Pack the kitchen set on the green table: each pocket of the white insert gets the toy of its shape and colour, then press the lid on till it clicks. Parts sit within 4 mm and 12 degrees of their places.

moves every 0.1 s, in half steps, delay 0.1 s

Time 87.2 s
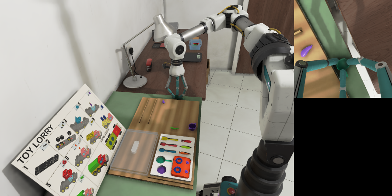C536 R529671487500600499594500534023t500481699i514509698m484509698e608577523

Ri498495499
hold
Rt500503499i499498499m503500499
R502502498t500501500i500501500m499500500
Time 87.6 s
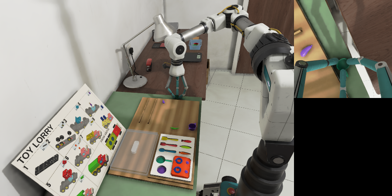C536 R529671487500600500594500534023t500481699i514509699m485509698e608577523

R502502498502502500500t500499500
R502502498502504500500t500498500i502501500m498501500
R502502498500508500500t500497500m497501501
R500502498500512500500t500497500i504502501m496502501
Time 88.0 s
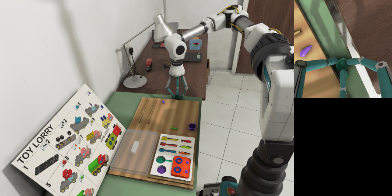C536 R529671487500600500594500533024t500479699i514509698m484509697e608577523

R500502498500520500500t500497500i506503501m494503501
R500500498500530500500t500498500i506503501m494503501
R500498498500538500500
R503496496500544500500t500499500m500501500
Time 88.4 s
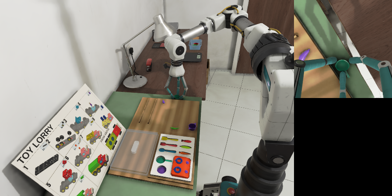C536 R529671487500600500598500522036t500476699i520513699m478512698e608577523

R503498496500544500500t500499500i501500500m500500501
R503498496500540500500i502500501m500500501
R502498498500532500500t500499500
R500496498500524500500m500501500
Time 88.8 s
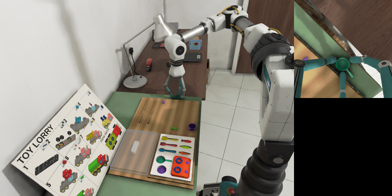C536 R529671487500600500600500499038t500475699i522513699m478512699e608578523

R500496498500516500500
hold
hold
hold
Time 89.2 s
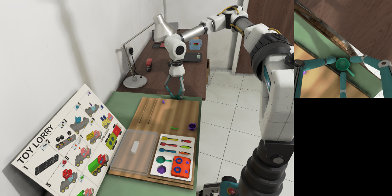C536 R529671487500600500599500490039t500474699i523513700m478513699e608578523

hold
Rt500504500i495497500m504497500
hold
Rt500504500i495497499m504497500
Rt500504500i499499499m501500500
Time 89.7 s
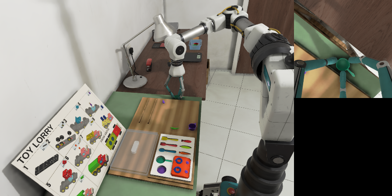C536 R529671487500600500599500490031t500478699i519511700m481511700e608578523

Rt500503499i495497498m504498498
Rt500504499i492496498m508495498
Rm508495498
Rm507496498
Rt500504499i494497499m505497499
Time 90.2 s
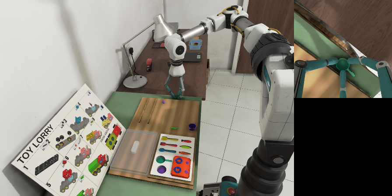C536 R529671487500600500599500490024t500480699i515509698m484509698e608578523

Rt500504499m505498499
hold
hold
R502488498e508494501
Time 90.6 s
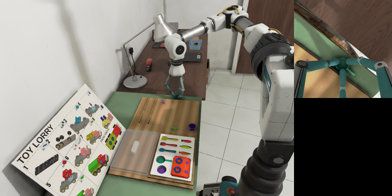C536 R529671487500600500599500490020t500483698i513508698m485508698e608578523

R501472496
R496450483t500501500i497498499m503499499
R491434462502500502500
R481438424
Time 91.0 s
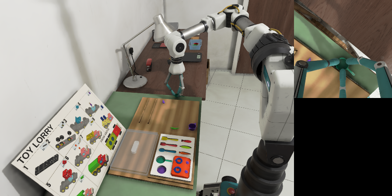C536 R529666486500600500599500490020t500483698i514507699m485508698e608576523

R472450387502498502500e421458489
R462466357502496500500e383448481
R458476342e363448470
R457482338500496498500e350456458
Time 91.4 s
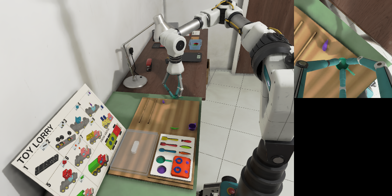C536 R524659469499600501600501491020t500483698i514507699m485508698e597570521

R457486336498496498500e348460444
R457488336498496500500e350464432
R459492336498496500500e354470422
R459494336498496500500e356478408
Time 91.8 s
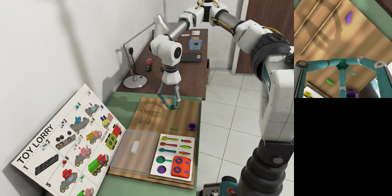C536 R516657443500600501600500493020t500483698i514507699m485508698e571562512

R459496334498494502500e365480400
R457498334499494504500
R459500334501494506500
R459502336501496510500
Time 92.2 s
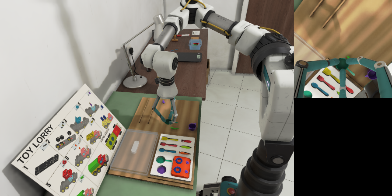C536 R509656417499600501600501496020t500483698i514507699m485508698e547558496

R461504339500496512500
R465506351502496512500e418490369
R469506364502496512500e433492377
R474508387502498512500
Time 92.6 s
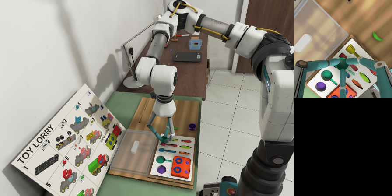C536 R502657393494600503600506498020t500483698i514507699m485508698e530556474

R479510408
R485514437501500506500
R492514460
R497512481499500504500
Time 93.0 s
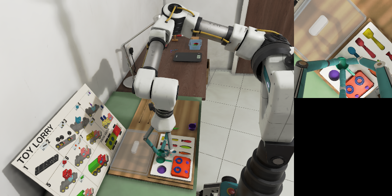C536 R499659379489599504599511499020t500483698i514507699m485508698e523556458

R499506492
hold
hold
hold
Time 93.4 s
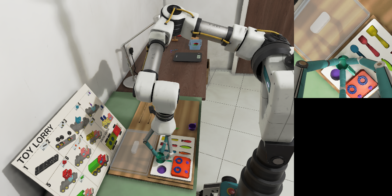C536 R498661377488599503599512499020t500483698i514507699m485508698e522557456

R503504496
R503510496
R505518497
R505522497
R503522496500498500500
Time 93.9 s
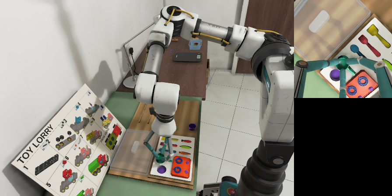C536 R498663377488599503599512499020t500483698i514507699m485508698e521557456

R501518496
R500510498
hold
hold
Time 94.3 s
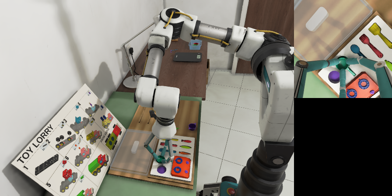C536 R498666377488599503599512500020t500483698i514507699m485508698e520559455

hold
Rt500499500i497499499
Rt500496500i502502500m499502500
Rt500493501i507505501m494504501
Rt500493501i508505501m492505501
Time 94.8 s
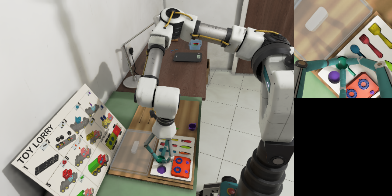C536 R498666377488599503599512500023t500480698i515508699m485509698e520559455

hold
hold
Ri501501500
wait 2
R503484496t500498500i502501500m499501500
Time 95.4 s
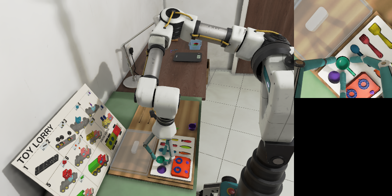C536 R498666377488599503599512500038t500475699i522513700m478513699e521559455

R508464499
R522442513494498511500
R539428536486494524500
R567428566480490538500
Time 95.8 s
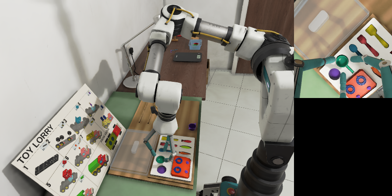C536 R500660378485599502599515500041t500473699i524514700m477514699e522557457

R590436592479486546500e605434640
R608452608484484542500e617450640
R615466616492482529500e626466637
R613482615504482503500e623486627
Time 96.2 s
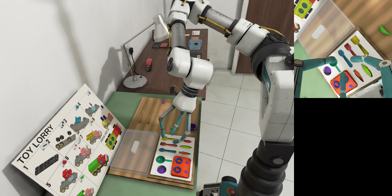C536 R512650392463592489592538504042t500473699i524514700m477514699e536546477

R605494612514482476500e616502610
R591504600520484456500
R577512586522488447500
R559520565518490446500
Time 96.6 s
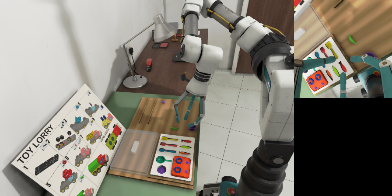C536 R529649411474596492595527515042t500473699i524514700m477514699e555545496

R545526549515492452500
R530528531509494465500
R518528517
R509520505503500490500
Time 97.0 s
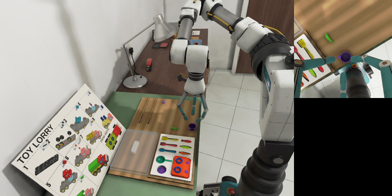C536 R537654419498600499598502520042t500473699i524514700m477514699e558550500

R504510501
hold
hold
hold
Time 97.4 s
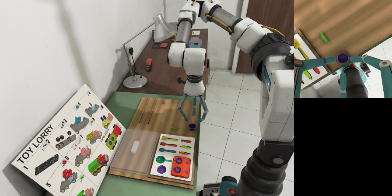C536 R538656420501600500598499520042t500473699i524514700m477514699e556552500

R500510498
R500522498500498502500
R500536498e492514501
R500542498
R501544496
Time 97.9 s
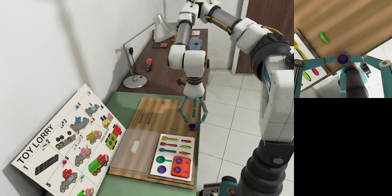C536 R538659420500600500598500521042t500473699i524514700m477514699e555553500

R501540496
R502532498
R502522498
hold
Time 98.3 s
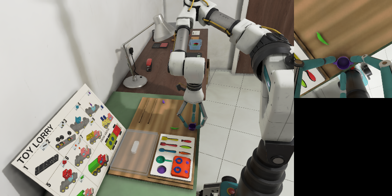C536 R538666420500600500598500521042t500473699i524514700m477514699e552556499

hold
hold
R500500498
hold
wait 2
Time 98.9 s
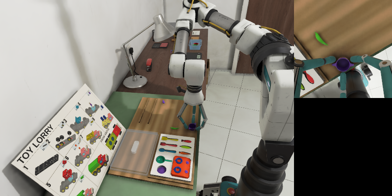C536 R538668420500600500598500521042t500473699i524514700m477514699e551557499

Rt500502500i497499500m502499500
Rt500505500i496497500m504497500
Ri496497500
Rt500505500i496497500m504498500
Rt500505500i495498500m504498500
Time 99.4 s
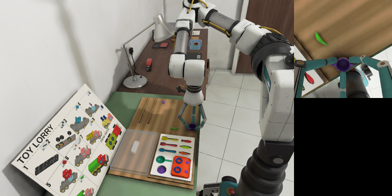C536 R538668420500600500598500521032t500478699i520511700m480511699e551557499

Rt500501500i498499500m501499500
Rt500503499i494497498m505496498
Rm506496498
Ri495497498m506497498
hold
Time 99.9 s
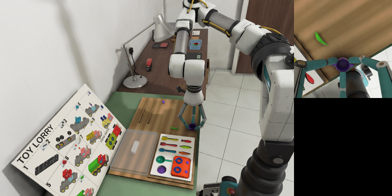C536 R538668420500600500598500521030t500479700i518510700m481511699e551557499

hold
R503486496m505498499
R501472494
R491454480500506502500
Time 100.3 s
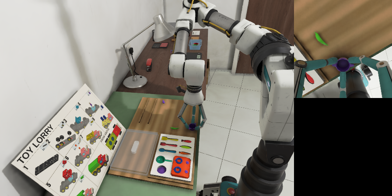C536 R538667420500600500598500521030t500479700i519510699m481511699e551557499

R477446464500514502500
R455450435502528500500e457464449
R436458408502542500500e431466421
R421468388500556500500e418470399
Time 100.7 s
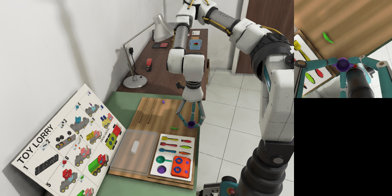C536 R535660416499600500599501515030t500479699i518510699m481511699e550553496

R416476379500564500500
R417484377500568500500
R417490377500570500500
R416496379498570502500
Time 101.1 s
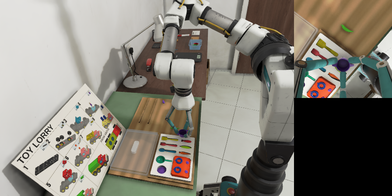C536 R522656398500600501598500482030t500479699i518510699m481511699e536548477

R416498381498566502500
R423502390498560502500e455504394
R430504399500550502500e461506403
R442510415500540502500
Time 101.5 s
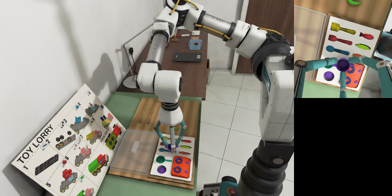C536 R508656379500600500585500447030t500479699i518510699m481511699e525549459

R453512431500528502500
R468516453498518502500
R482516471498510502500
R492512487
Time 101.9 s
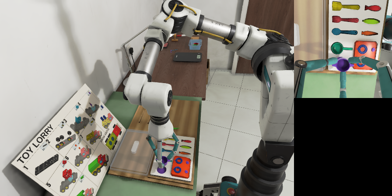C536 R500658367500600501574500432030t500479699i518510699m481511699e521551446

R499508494500502502500i495498499m505496499
hold
hold
hold
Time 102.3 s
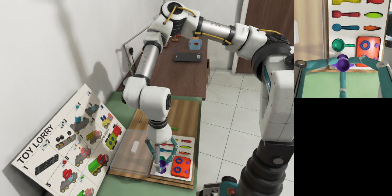C536 R498659366500600500572500431030t500479699i518511700m481510700e520552445

R500506498
R500514498
R498522498
R498526498i496498499m506498498
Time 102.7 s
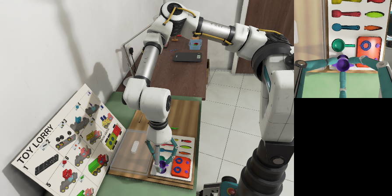C536 R498661366499600500572500431030t500479699i518511700m481510700e520552445

R498526498
R500524498500502500500
R500516498
hold
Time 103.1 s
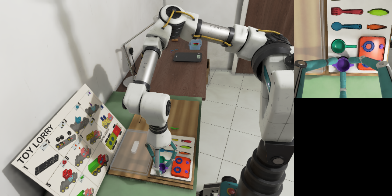C536 R498665366500600500572500430030t500479699i519510700m481511699e519555444

hold
R502500498
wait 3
Ri497498499m503497499
Rt500501500i499499500m501499500
Rt500499500i501500500m500501500
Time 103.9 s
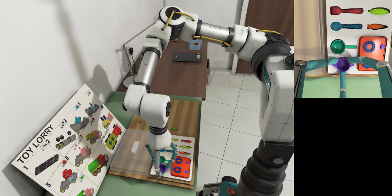C536 R498666366500600500571500430030t500479699i519510700m481511700e519555444

Rt500498500i501501500m499501500
Rt500498500i502501500m498501500
Rt500498500i502502500m498501500
Rt500497500i503502500m498501500
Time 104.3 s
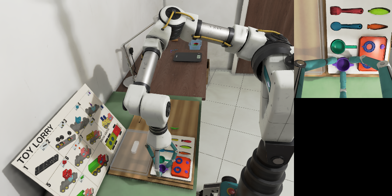C536 R498666366500600500571500430035t500476700i521511700m479512700e519555444

hold
hold
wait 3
R500482498t500503499i496498499m504498499
R500468498500496502500t500507498i490495497m509494497
